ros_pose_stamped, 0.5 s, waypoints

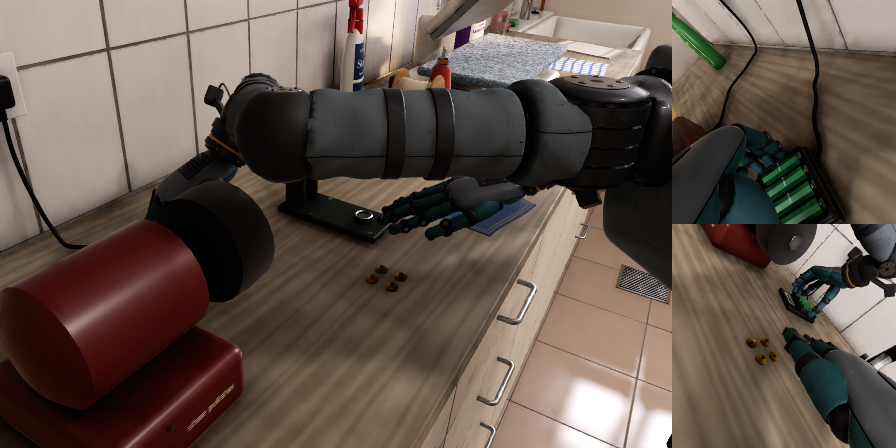R 265 190 21, 9 23 -97, 15 96 24, 29, tips 56 103 74, 26 142 99, 4 153 102, -18 145 97, -39 121 88. L 334 552 29, 2 1 -100, 35 -94 -1, 74, tips 16 -4 125, 21 -93 126, 4 -93 125, -12 -93 121, -28 -92 108. Camera -345 528 449, 83 -23 -50, -24 -97 5
right_pose: {position: {x: 0.2646, y: 0.1899, z: 0.0206}, orientation: {x: 0.080, y: 0.989, z: 0.121, w: 0.037}}
right_gripper: {position: 0.0293}
right_thumb: {thumb_x: 0.0560, thumb_y: 0.1035, thumb_z: 0.0743}
right_index: {index_x: 0.0263, index_y: 0.1421, index_z: 0.0990}
right_middle: {middle_x: 0.0041, middle_y: 0.1535, middle_z: 0.1020}
right_ring: {ring_x: -0.0176, ring_y: 0.1451, ring_z: 0.0972}
right_little: {little_x: -0.0393, little_y: 0.1208, little_z: 0.0880}
left_pose: {position: {x: 0.3341, y: 0.5516, z: 0.0293}, orientation: {x: -0.984, y: -0.179, z: -0.011, w: 0.005}}
left_gripper: {position: 0.0744}
left_thumb: {thumb_x: 0.0163, thumb_y: -0.0035, thumb_z: 0.1252}
left_index: {index_x: 0.0212, index_y: -0.0931, index_z: 0.1264}
left_middle: {middle_x: 0.0042, middle_y: -0.0928, middle_z: 0.1250}
left_ring: {ring_x: -0.0122, ring_y: -0.0927, ring_z: 0.1212}
left_little: {little_x: -0.0276, little_y: -0.0921, little_z: 0.1078}

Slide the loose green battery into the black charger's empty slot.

right_pose: {position: {x: 0.2638, y: 0.1870, z: 0.0225}, orientation: {x: 0.080, y: 0.989, z: 0.118, w: 0.036}}
right_thumb: {thumb_x: 0.0560, thumb_y: 0.1035, thumb_z: 0.0744}
right_index: {index_x: 0.0273, index_y: 0.1437, index_z: 0.0962}
right_middle: {middle_x: 0.0043, middle_y: 0.1534, middle_z: 0.1021}
right_ring: {ring_x: -0.0176, ring_y: 0.1452, ring_z: 0.0971}
right_little: {little_x: -0.0402, little_y: 0.1230, little_z: 0.0848}
left_pose: {position: {x: 0.3307, y: 0.5651, z: 0.0306}, orientation: {x: -0.989, y: -0.147, z: -0.011, w: 0.004}}
left_gripper: {position: 0.0761}
left_thumb: {thumb_x: 0.0163, thumb_y: -0.0020, thumb_z: 0.1252}
left_index: {index_x: 0.0210, index_y: -0.0948, index_z: 0.1265}
left_middle: {middle_x: 0.0040, middle_y: -0.0945, middle_z: 0.1251}
left_ring: {ring_x: -0.0124, ring_y: -0.0943, ring_z: 0.1212}
left_little: {little_x: -0.0278, little_y: -0.0931, little_z: 0.1078}
